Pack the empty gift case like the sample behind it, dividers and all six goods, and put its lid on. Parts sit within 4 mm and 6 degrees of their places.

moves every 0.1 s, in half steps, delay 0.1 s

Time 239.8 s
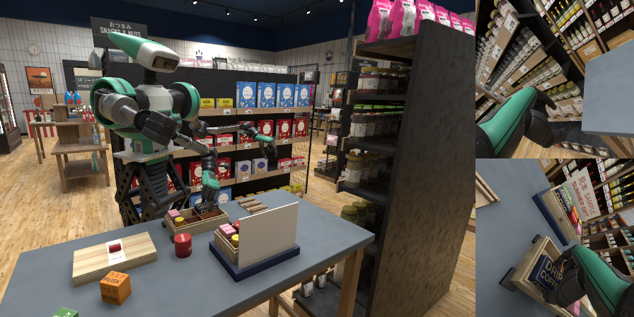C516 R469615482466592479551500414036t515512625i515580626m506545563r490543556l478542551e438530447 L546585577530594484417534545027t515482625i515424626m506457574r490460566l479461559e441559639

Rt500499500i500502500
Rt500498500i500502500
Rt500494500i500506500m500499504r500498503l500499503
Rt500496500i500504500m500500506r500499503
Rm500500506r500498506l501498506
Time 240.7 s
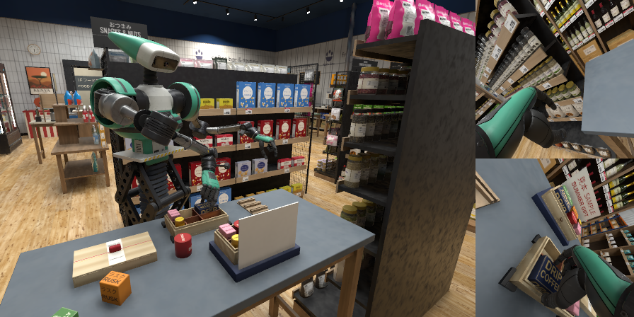C516 R469613482466592479551500414043t514507625i515586626m506544573r490541563l478540556e438529446 L546586577530594484417534545027t515482625i515424626m506457574r490460566l479461559e441559639

R487430475499504494500t500488500i500512500m500500501r500500502e492432468
R473438448498508487500t501485499i501513499l500500502e473430448
R461462419500512482500t501488498i501512498r500499501e446456430
R452484401500514478500l501500501e426470420
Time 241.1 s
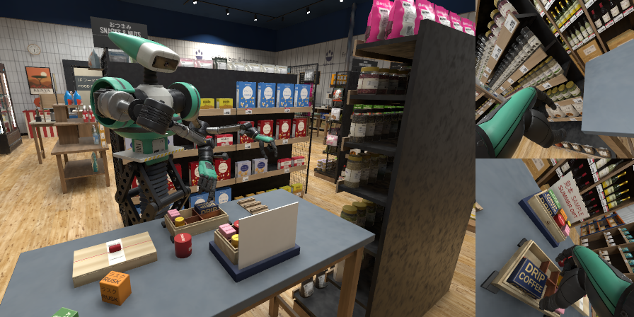C516 R466601475472594480548496412063t515494624i515599625m506544574r490541565l478539559e432517436 L546586577530594483417534544027t515482625i515424626m506457574r490460566l479461559e441559639

R451492397498514477500i500504499r500499501
R450494399496514477500
R452494399496514477500
R452496399496516477500
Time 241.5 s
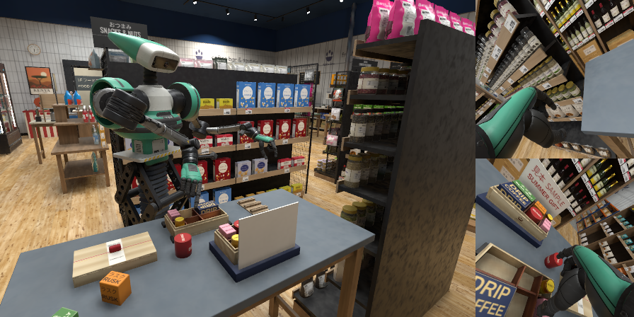C516 R456599454486597481538488408070t515489623i515605624m506544574r490540566l479540559e413513421 L546585577530594484417534545027t515482625i515424626m506457574r490460566l479461559e441559639

R452496399496516477500e377504452
R452496399498516477500e357524462
R452498399498514479500e346534476
R453500397498514479500e351526493
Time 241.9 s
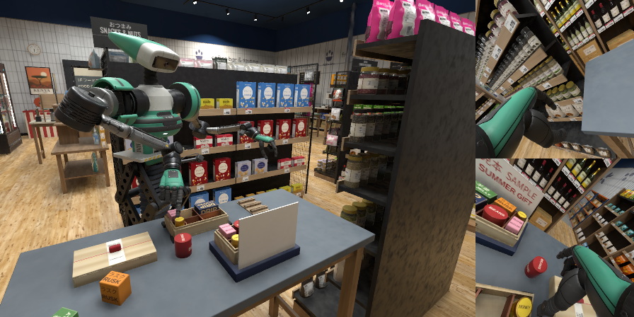C516 R447599433500598481525481405070t515489623i515605624m506544574r490540566l479540559e384517412 L546586577530594484417534545027t515482625i515424626m506457574r490460566l479461559e441559639

R453500397498516479500e360516507
R453502397500516482500
R453504395501514482500
R455504395501514482500
